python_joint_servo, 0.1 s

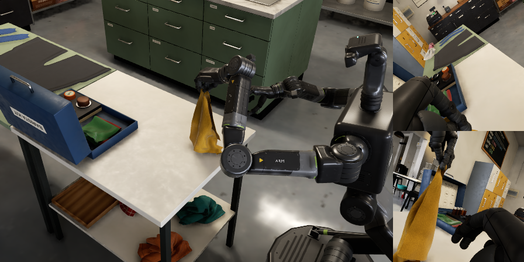R joints 51 41 -42 127 36 -44 47, 504 -29 134, 35 62 -71, 71 31 63, 42, tips 15 18 124, 24 75 125, 6 75 125, -10 40 66, -21 39 59. L joints 95 33 -48 101 51 -94 48, 596 132 271, 25 -11 -96, -96 8 -26, 0, tips 10 -55 119, 22 -43 123, 3 -67 126, -10 -43 56, -22 -42 51. Torso joints 179. Base. Camera 2 1226 1044, 40 -68 -61, -85 -52 3
right.servo_j([0.883, 0.718, -0.725, 2.225, 0.628, -0.765, 0.812])
right.gripper.move(0.042)
right.move_thumb(0.015, 0.018, 0.124)
right.move_index(0.024, 0.075, 0.125)
right.move_middle(0.006, 0.075, 0.125)
right.move_ring(-0.010, 0.040, 0.066)
right.move_little(-0.021, 0.039, 0.059)
left.servo_j([1.659, 0.570, -0.846, 1.766, 0.899, -1.636, 0.836])
left.gripper.move(0.000)
left.move_thumb(0.010, -0.055, 0.119)
left.move_index(0.022, -0.043, 0.123)
left.move_middle(0.003, -0.067, 0.126)
left.move_ring(-0.010, -0.043, 0.056)
left.move_little(-0.022, -0.042, 0.051)
torso.move(0.179)
base.move(0.000, 0.000, 0.000)

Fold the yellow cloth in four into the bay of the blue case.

right.servo_j([0.778, 0.609, -0.661, 2.251, 0.425, -0.824, 0.939])
right.move_index(0.024, 0.076, 0.125)
right.move_middle(0.006, 0.076, 0.125)
left.servo_j([1.694, 0.540, -0.863, 1.746, 0.864, -1.689, 0.891])
left.move_thumb(0.017, -0.064, 0.115)
left.move_index(0.020, -0.037, 0.121)
left.move_middle(0.004, -0.060, 0.123)
left.move_ring(-0.011, -0.043, 0.056)
